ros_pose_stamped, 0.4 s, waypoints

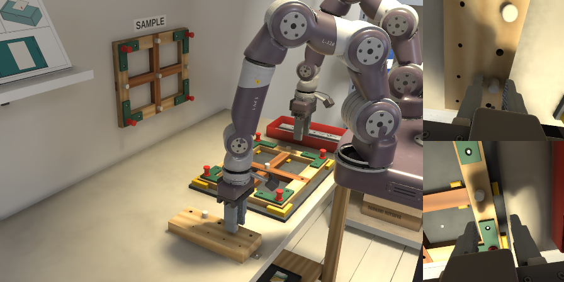R 347 -150 87, 0 0 -100, 0 -100 0, 46. L 295 363 37, -1 0 -100, -1 -100 0, 30. Base. Camera -147 1135 647, 51 -76 -40, -83 -56 2
right_pose: {position: {x: 0.3469, y: -0.1500, z: 0.0867}, orientation: {x: -1.000, y: -0.001, z: 0.000, w: 0.001}}
right_gripper: {position: 0.0460}
left_pose: {position: {x: 0.2948, y: 0.3626, z: 0.0374}, orientation: {x: 1.000, y: -0.004, z: -0.004, w: 0.002}}
left_gripper: {position: 0.0299}
base: {forward: 0.0000, left: 0.0000, turn_left: 0.000}

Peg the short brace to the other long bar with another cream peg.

right_pose: {position: {x: 0.3467, y: -0.1512, z: 0.0865}, orientation: {x: -1.000, y: 0.001, z: -0.003, w: -0.001}}
left_pose: {position: {x: 0.2940, y: 0.3619, z: 0.0344}, orientation: {x: 1.000, y: 0.000, z: -0.005, w: 0.000}}
left_gripper: {position: 0.0000}
base: {forward: 0.0002, left: 0.0000, turn_left: 0.000}
